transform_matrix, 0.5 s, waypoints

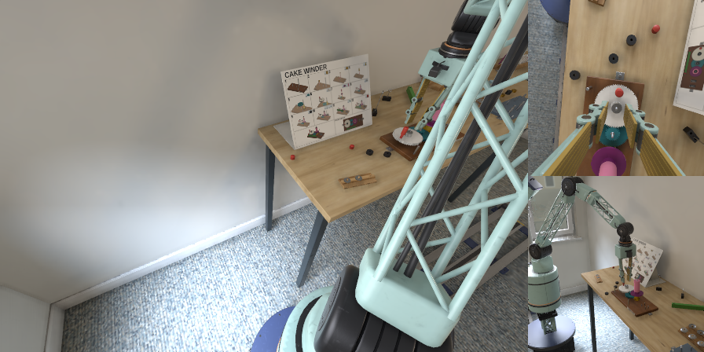R 449 -689 121, 0 0 -100, 100 -2 0, 34. Base. Camera 51 173 608, 61 -31 -73, -46 -89 0
matrix: 0.017 1.000 0.000 0.449 1.000 -0.017 -0.001 -0.689 -0.001 0.000 -1.000 0.121; gripper: 0.034
base: 0.000 0.000 0.000

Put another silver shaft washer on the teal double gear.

matrix: 0.017 1.000 -0.003 0.427 1.000 -0.017 0.003 -0.591 0.003 -0.003 -1.000 0.144; gripper: 0.038
